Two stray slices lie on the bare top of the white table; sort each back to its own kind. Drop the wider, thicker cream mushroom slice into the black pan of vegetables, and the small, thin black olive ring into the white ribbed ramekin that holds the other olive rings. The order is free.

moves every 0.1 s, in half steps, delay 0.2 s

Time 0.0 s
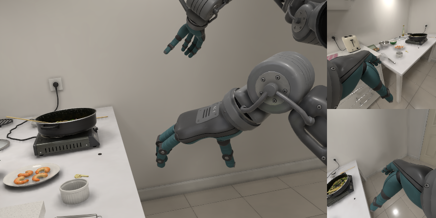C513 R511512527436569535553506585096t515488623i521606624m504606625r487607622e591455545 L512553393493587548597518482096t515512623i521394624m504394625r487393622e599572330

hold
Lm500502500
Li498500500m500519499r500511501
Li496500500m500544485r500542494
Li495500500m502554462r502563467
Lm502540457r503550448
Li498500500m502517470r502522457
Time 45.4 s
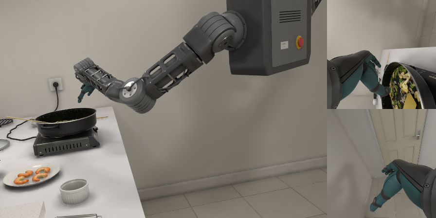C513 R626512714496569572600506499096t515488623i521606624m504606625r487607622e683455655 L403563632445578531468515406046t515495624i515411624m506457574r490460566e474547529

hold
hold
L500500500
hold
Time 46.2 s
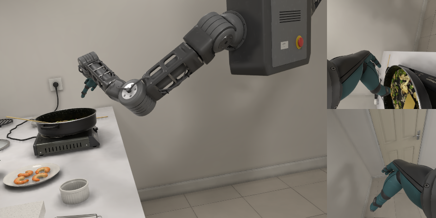C513 R626512714496569572600506499096t515488623i521606624m504606625r487607622e683455655 L408558629445578531468516406047t515496624i515411624m506457574r490460566e475547524

hold
hold
hold
hold
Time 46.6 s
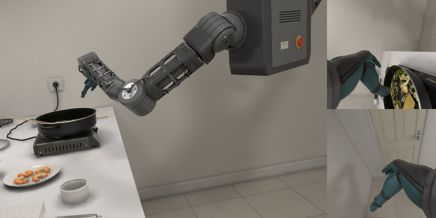C513 R626512714496569572600506499096t515488623i521606624m504606625r487607622e683455655 L408558629445578531468516406047t515496624i515411624m506457574r490460566e475547524

done
